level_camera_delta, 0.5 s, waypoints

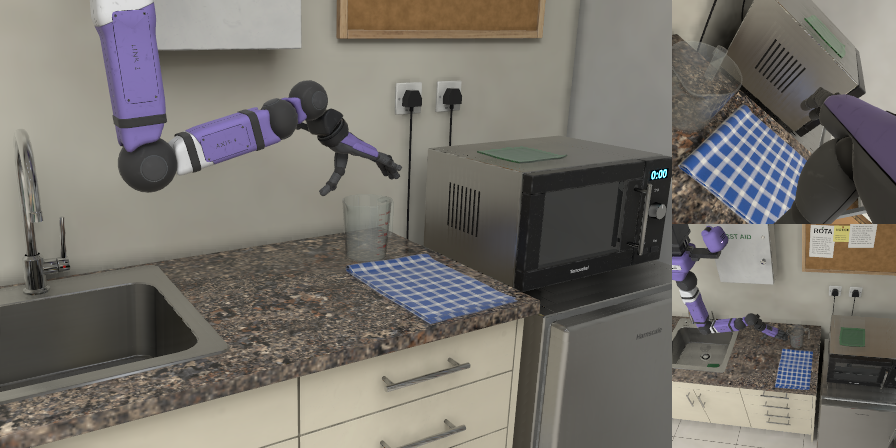R 48 332 1400, 7 100 5, 83 -8 55, 93, tips 15 -37 105, 22 130 99, 4 132 103, -12 132 99, -32 124 77. Base. Camera 1451, 0 28 96, 100 -1 0

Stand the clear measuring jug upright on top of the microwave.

R499500500500500500500t500499499i500500500m500500500r500500500l500500500 B595499501
